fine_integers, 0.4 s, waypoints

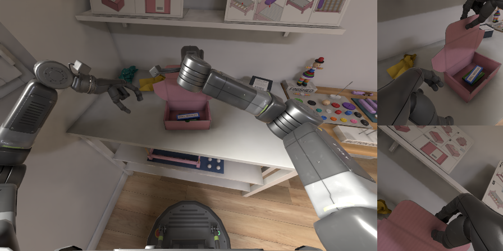R 628 7 249, 61 1 -79, 79 1 61, 8, tips 15 32 125, 25 57 127, 7 53 126, -10 40 66, -22 39 59. L 504 219 168, -17 -47 -87, -94 34 0, 61, tips 15 -9 124, 24 -84 125, 7 -84 125, -10 -41 66, -22 -39 60. Base. Head 0 46. Camera 131 2 514, 61 0 -79, 0 -100 0
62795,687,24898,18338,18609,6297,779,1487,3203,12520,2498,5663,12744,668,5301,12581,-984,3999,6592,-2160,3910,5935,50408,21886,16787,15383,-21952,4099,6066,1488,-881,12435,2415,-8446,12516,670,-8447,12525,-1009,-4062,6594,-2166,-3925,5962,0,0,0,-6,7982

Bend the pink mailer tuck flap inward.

62215,618,24683,17703,17994,7044,0,1724,5163,11881,2273,4674,12338,565,4819,12142,-983,3999,6292,-2040,3909,5589,50431,21875,16775,15386,-21955,4089,6088,1489,-875,12435,2414,-8464,12516,664,-8419,12529,-1012,-4062,6604,-2093,-3926,5896,-4,9,-4,-2,7981
